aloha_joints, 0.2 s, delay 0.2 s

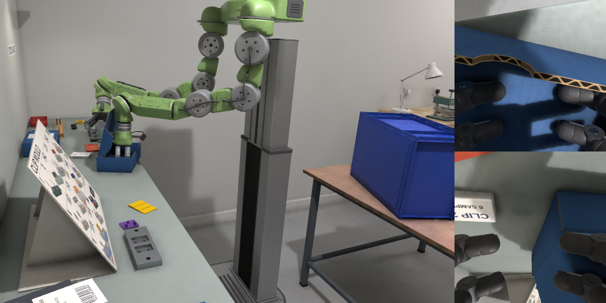R joints 24 9 41 54 94 -139 -128, 556 -240 86, 13 62 -77, -98 20 -1, 46, tips 19 -31 130, 18 31 131, -18 28 130, -18 -30 130. L joints -35 4 61 27 32 -107 -30, 497 -82 1, 7 -1 -100, 15 99 0, 41, tips 18 30 130, 18 -27 130, -18 -31 130, -18 31 130. Torso joints 822. Base. Camera 682 1350 505, -40 -87 -29, -92 40 5
[-0.605, 0.075, 1.056, 0.464, 0.558, -1.861, -0.526, 0.32, 0.018, 0.030, 0.130, 0.018, -0.027, 0.130, -0.018, -0.031, 0.130, -0.018, 0.031, 0.130, 0.417, 0.161, 0.719, 0.936, 1.640, -2.428, -2.226, 0.37, 0.019, -0.031, 0.130, 0.018, 0.031, 0.131, -0.018, 0.028, 0.130, -0.018, -0.030, 0.130, 0.822, 0.000, 0.000, 0.000]

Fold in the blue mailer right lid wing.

[-0.602, 0.073, 1.042, 0.466, 0.550, -1.843, -0.537, 0.42, 0.018, 0.031, 0.132, 0.018, -0.037, 0.135, -0.018, -0.032, 0.130, -0.018, 0.031, 0.131, 0.408, 0.150, 0.728, 0.931, 1.673, -2.435, -2.223, 0.29, 0.019, -0.025, 0.130, 0.018, 0.026, 0.131, -0.018, 0.027, 0.131, -0.018, -0.025, 0.130, 0.821, 0.000, 0.000, 0.000]
